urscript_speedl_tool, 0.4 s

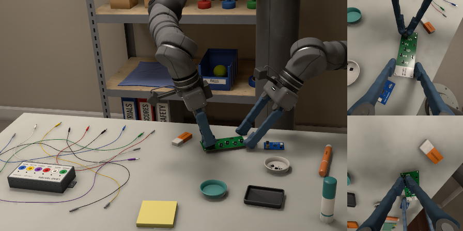R 46 608 1045, 26 96 5, -18 0 98, 3. L 147 624 1078, -62 78 -12, -19 0 98, 48. Camera 644, -3 46 89, 100 7 0

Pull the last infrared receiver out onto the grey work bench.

speedl(in_tool([-0.002, -0.001, 0.000, 0.00, 0.00, 0.00]), a=5) # right
rq_move(243) # right
speedl(in_tool([0.000, 0.000, 0.000, 0.00, 0.00, 0.00]), a=5) # left
rq_move(176) # left
